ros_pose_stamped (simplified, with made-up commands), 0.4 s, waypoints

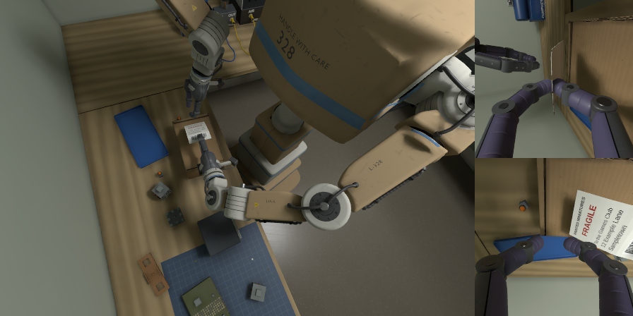R 315 -213 180, 29 -10 -95, 32 95 0, 22, tips 0 -20 146, 0 19 146. L 352 -98 169, -31 -90 -31, 10 29 -95, 0, tips 0 5 145, 0 -7 146. Base. Camera 502 190 828, -29 -23 -93, -78 62 10
right_pose: {position: {x: 0.3153, y: -0.2130, z: 0.1799}, orientation: {x: 0.162, y: 0.975, z: -0.024, w: 0.152}}
right_gripper: {position: 0.0219}
right_thumb: {thumb_x: 0.0000, thumb_y: -0.0197, thumb_z: 0.1464}
right_index: {index_x: 0.0000, index_y: 0.0188, index_z: 0.1465}
left_pose: {position: {x: 0.3524, y: -0.0979, z: 0.1691}, orientation: {x: -0.135, y: -0.797, z: 0.580, w: 0.098}}
left_gripper: {position: 0.0000}
left_thumb: {thumb_x: 0.0000, thumb_y: 0.0047, thumb_z: 0.1450}
left_index: {index_x: 0.0000, index_y: -0.0070, index_z: 0.1459}
base: {forward: 0.0000, left: 0.0000, turn_left: 0.000}

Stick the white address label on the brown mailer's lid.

right_pose: {position: {x: 0.3152, y: -0.2122, z: 0.1801}, orientation: {x: 0.162, y: 0.975, z: -0.025, w: 0.152}}
right_gripper: {position: 0.0220}
right_index: {index_x: 0.0000, index_y: 0.0189, index_z: 0.1464}
left_pose: {position: {x: 0.3535, y: -0.0992, z: 0.1682}, orientation: {x: -0.132, y: -0.799, z: 0.579, w: 0.096}}
left_thumb: {thumb_x: 0.0000, thumb_y: -0.0055, thumb_z: 0.1400}
left_index: {index_x: 0.0000, index_y: 0.0102, index_z: 0.1369}
base: {forward: 0.0001, left: 0.0000, turn_left: 0.000}
